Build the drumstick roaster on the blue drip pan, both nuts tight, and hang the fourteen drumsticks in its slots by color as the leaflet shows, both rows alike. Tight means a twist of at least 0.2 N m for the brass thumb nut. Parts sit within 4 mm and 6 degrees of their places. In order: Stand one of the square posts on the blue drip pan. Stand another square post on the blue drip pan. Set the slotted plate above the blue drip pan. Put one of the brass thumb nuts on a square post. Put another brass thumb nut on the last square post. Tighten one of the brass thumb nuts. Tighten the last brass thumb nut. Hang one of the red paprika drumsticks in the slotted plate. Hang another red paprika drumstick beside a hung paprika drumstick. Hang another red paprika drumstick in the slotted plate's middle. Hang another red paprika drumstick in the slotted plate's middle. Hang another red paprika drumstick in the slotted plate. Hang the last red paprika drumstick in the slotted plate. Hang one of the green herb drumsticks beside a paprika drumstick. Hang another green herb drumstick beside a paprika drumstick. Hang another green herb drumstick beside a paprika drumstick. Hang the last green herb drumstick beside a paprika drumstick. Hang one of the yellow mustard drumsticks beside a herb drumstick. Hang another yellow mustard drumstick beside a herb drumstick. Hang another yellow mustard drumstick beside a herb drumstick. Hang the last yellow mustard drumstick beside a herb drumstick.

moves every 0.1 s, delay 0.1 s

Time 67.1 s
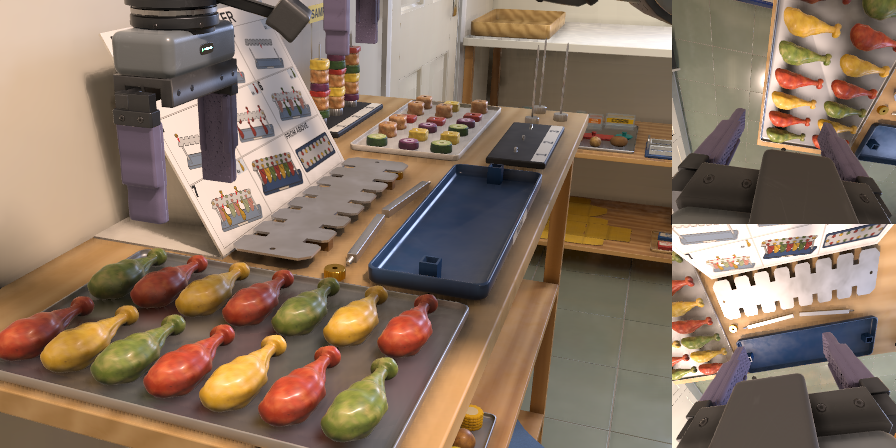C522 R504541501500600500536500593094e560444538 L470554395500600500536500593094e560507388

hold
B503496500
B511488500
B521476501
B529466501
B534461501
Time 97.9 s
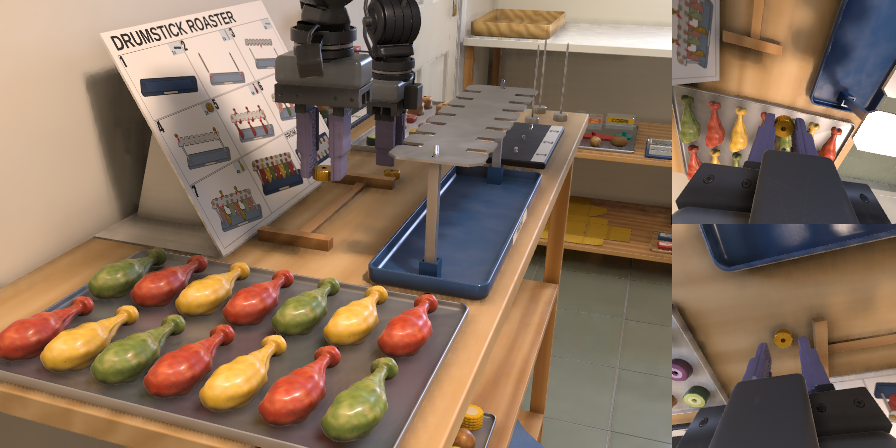C522 R520596553500600500465500406037e565473580 L496570459500600500595500469024e510470393

R501511500
R501509500
R501506499
R500504500
R500502500
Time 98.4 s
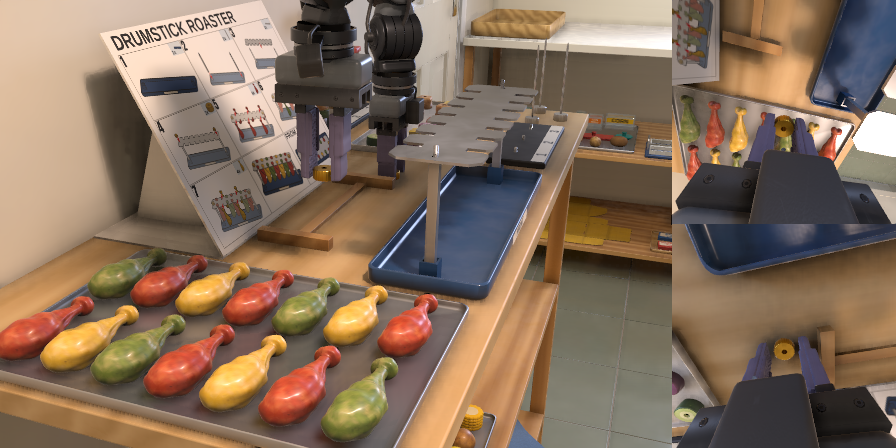C522 R520600553500600500465500406037e565475577 L496570459500600500595500469024e510470393

hold
hold
hold
R500500500500500500463
hold
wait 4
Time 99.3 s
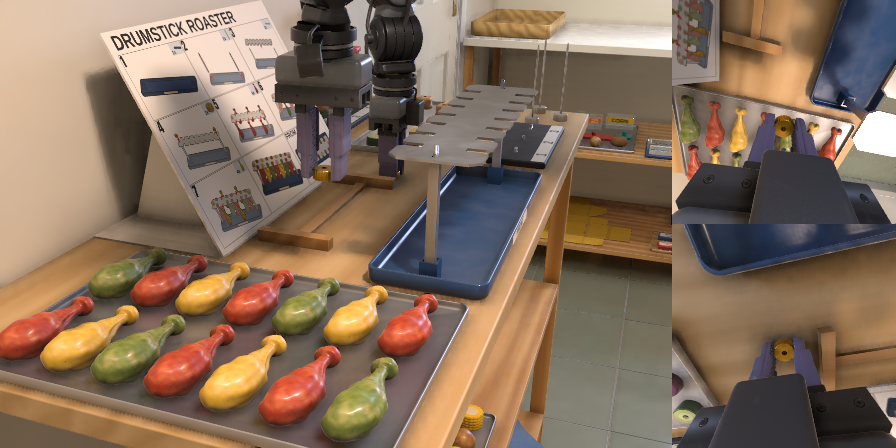C522 R520600553500600500465500406025e565476577 L496570459500600500595500469024e510470393

R499497500 L500497500500498500500
R499492500 L499494500500496500500
R498482501500495500500 L498488500500491500500
R496470502500486500500 L498481500500486500500
R494458503500476500500 L499478500500481500500
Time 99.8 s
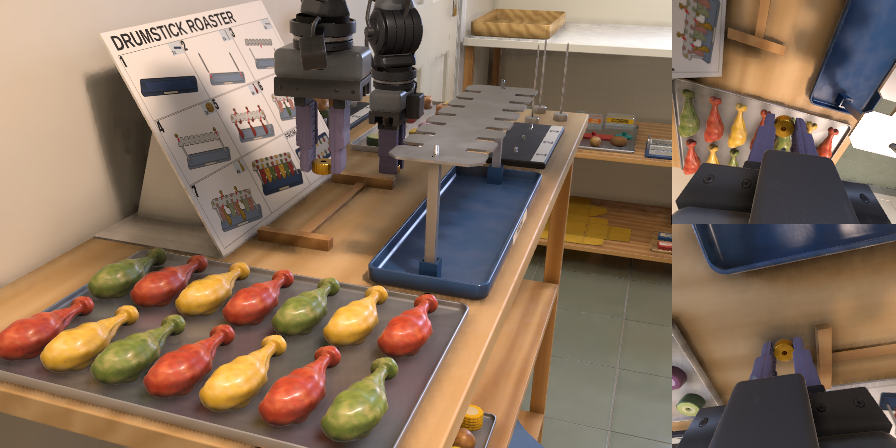C522 R520594553500600500471500404025e565470582 L495566459500600500598500480024e510469392

R494448503500466500500e490458521 L503478499500476500500e493486497
R496444502500457500500e490452519 L509482499500472500500e490481497
R498445501500452499500 L513487498500470500500e493484497
R506453500500449499500 L518492497500470499500e497490496
R516463498500448499500 L519494497500470499500e498492497
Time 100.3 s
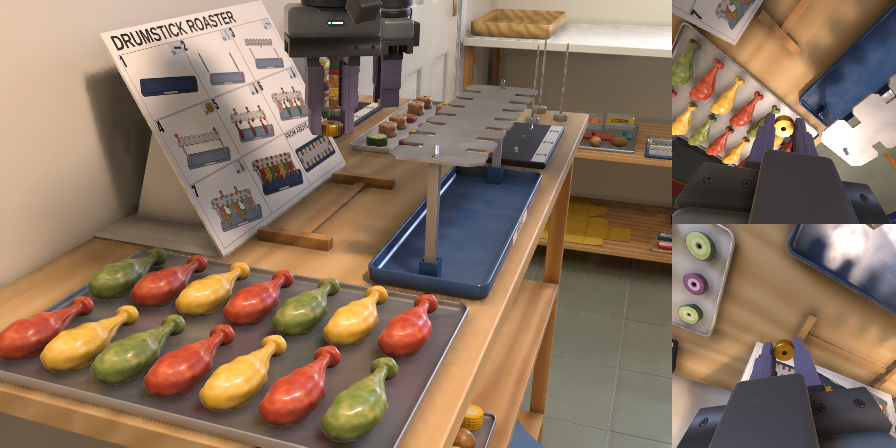C522 R518563554499600500555500416025e561445592 L501555458500600500594500535024e507462390

R528475497500448499500e510478516 L521497496500469500500e499494497
R537485494500447499500e515489517 L522498496500469500500e502500495
R546493492500447499500e519497517 L524500496500469499500e505506495
R550497491500447500500e521502517 L525502496500469500500e506508495
R550501491499450500500e521506515 L525503496500471500500
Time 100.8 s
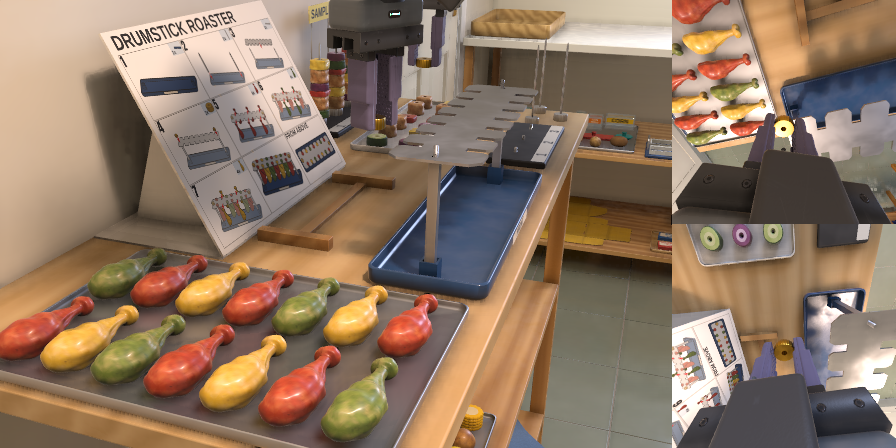C522 R537555551500600500600500493025e569439601 L512555456500600500562500578024e508462387

R546503492500457499500e515505511 L523503496500474499500
R537503494500467500500e509501506 L517502497500480500500
R525503495500478500500e504500503 L511502498500487500500
R514502498500488499500 L506501499500493500500
R506501499500495499500 L501500499500497500500
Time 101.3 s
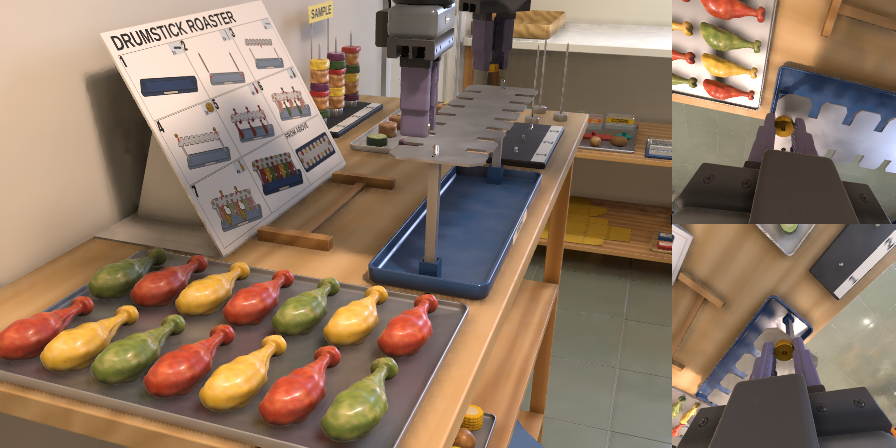C522 R558556548500600500583500556025e574440605 L522556455500600500528500596023e510465386

L500500500
hold
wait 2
R500500499 L501500500
R501501497 L502501499
R502501496 L504501499
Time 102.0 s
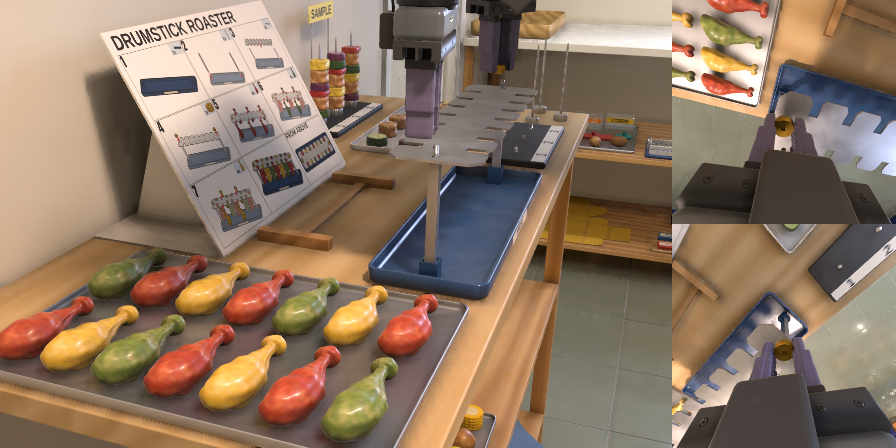C522 R558556548500600500582500557025e574441604 L522556455500600500527500596023e511466385

R503501496 L505501498
R503502496 L505502499
R502502496 L504502499
R502501496 L504502499
R502502497 L504502499
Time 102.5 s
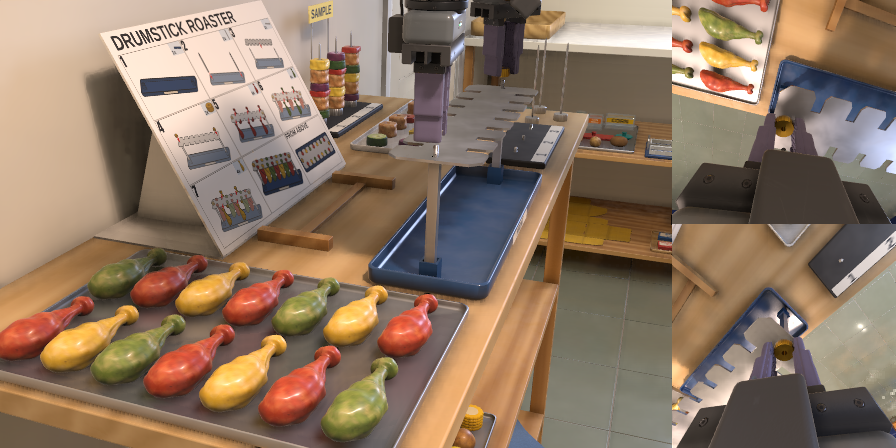C522 R560557545500600500582500557025e573442603 L524557454500600500527500596023e511466385

R502503498 L503503499
R501503499 L501503500
R500504499 L500504500
R500505500 L500505500
R500505500 L500505500
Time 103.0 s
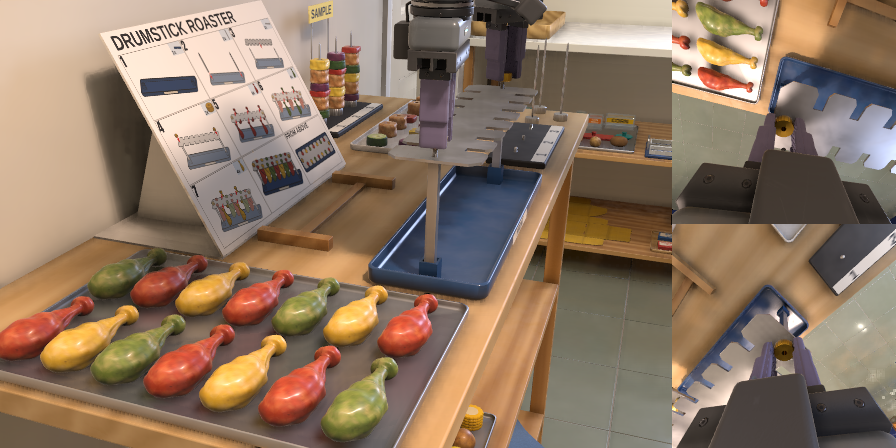C522 R560559544500600500582500557025e572444602 L526560454500600500527500596023e512468385

R500504500 L500504500
R500503500 L500503500
R500502500
hold
hold
R500500500 L500500500
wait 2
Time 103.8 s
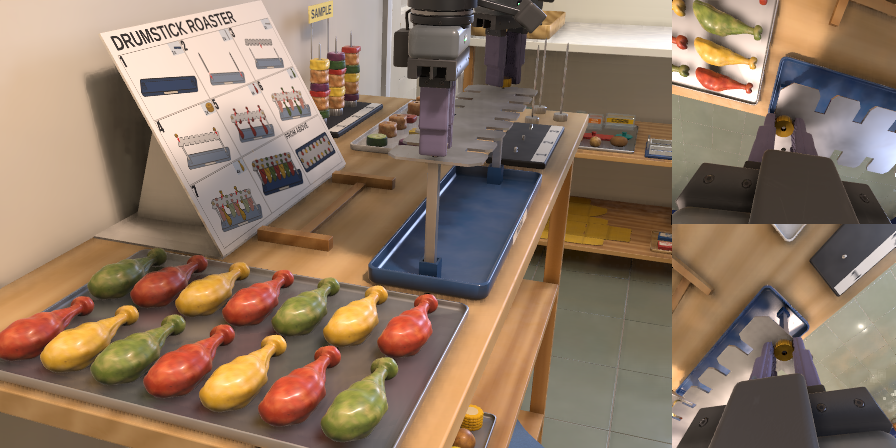C522 R560561544500600500582500557025e572444602 L526561454500600500527500596023e512468385

hold
R500501500500511500506 L500501500500511500507
R500501500500524500500 L500501500500523500500
R500501500500536500500 L500502500500536500500
R501501500500546500500 L500502500500546500500
R501502500500550500500 L500502500500550500500e494493504
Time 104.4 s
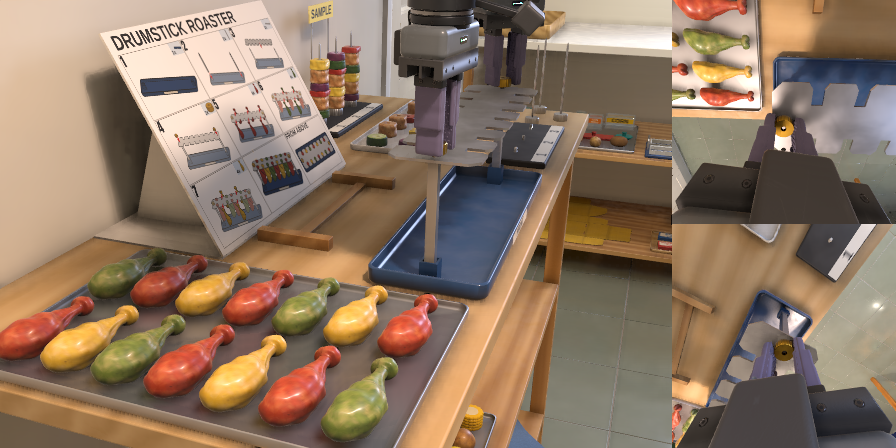C522 R560561544500600500599500517025e576448604 L526561454500600500564500577023e511467386

R500502500500550500500 L500502500500551500500
R500501500500551500500 L500502500500552500500
R501501500500552500500e508509501 L501502500500552500500
R501502500500551500500 L501502500500551500500
R501502500500551500500 L501502500500551500500e494493505
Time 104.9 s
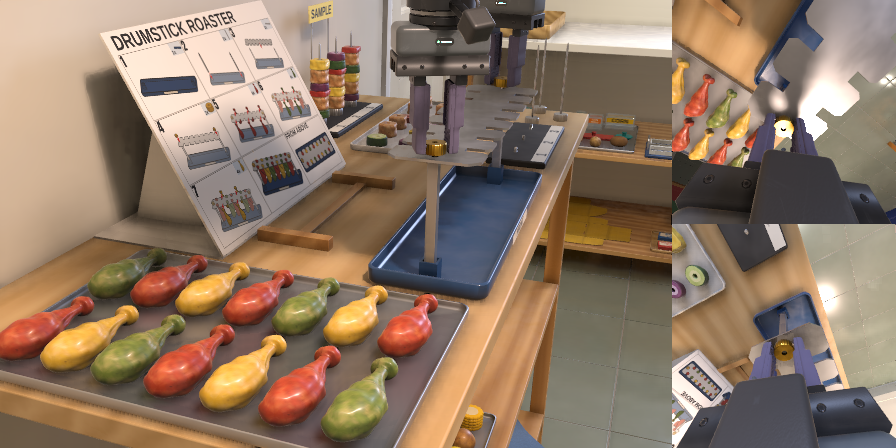C522 R560561545500600500562500421025e581453605 L525561454500600500598500480024e508463388

R501501500500551500500 L501502499500552500500
R501501500500551500500 L501502499500552500500
R500501500500551500500 L501502499500551500500e494492505
R500501500500551500500 L500502499500552500500
R500502500500551500500e505506500 L500502499500552500500
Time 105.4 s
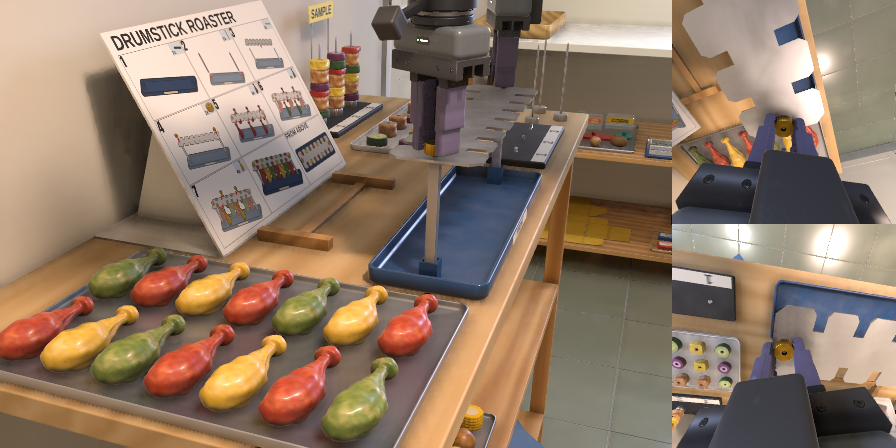C522 R560561545500600500478500403025e586458606 L526561454500600500546500411024e505459390

R501502500500550500500 L501502499500551500500
R501501500500550500500 L501502499500551500500
R501501500500551500500 L501502499500552500500e494491507
R501501500500551500500 L500502500500552500500
R500502500500551500500 L500502499500551500500
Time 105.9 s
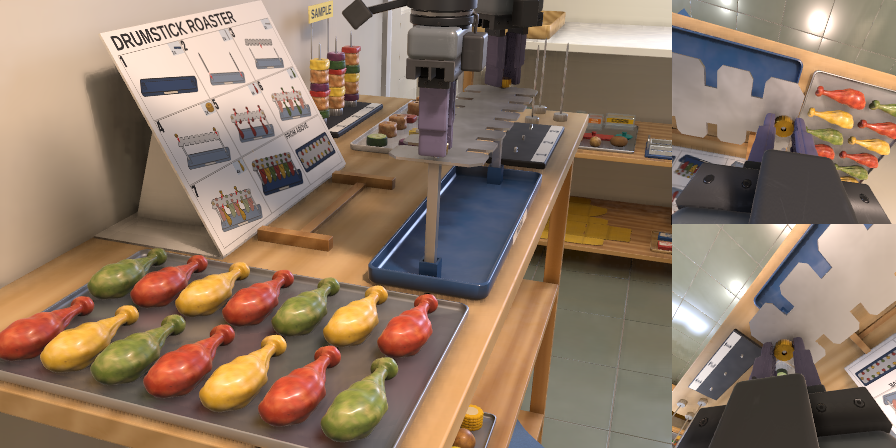C522 R560561545500600500403500474025e590462606 L525561454500600500443500418024e502454393

R501502500500550500500e504506499 L501502499500551500500
R501502500500550500500 L501502499500552500500
R501501500500551500500 L501501499500552500500e494490510
R501501499500551500500 L500501499500551500500
R501502500500551500500 L500501500500551500500e498496505
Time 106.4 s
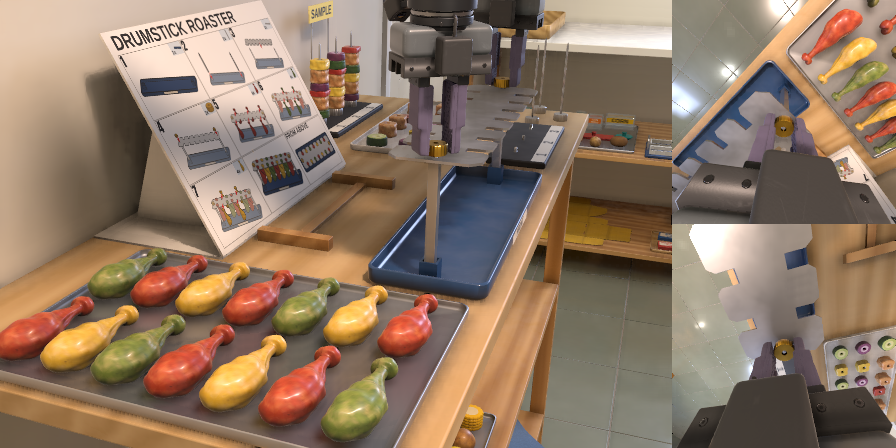C522 R560561545500600500425499566025e593465606 L526561454500600500400500502024e499449397

R500502500500551500500 L500501500500551500500e500500502
R500501500500551500500 L500501499500551500500
R500501499500551500500 L500501499500551500500e500500501
R500501500500550500500 L500501500500551500500
R501501500500548500500 L500501500500549500500
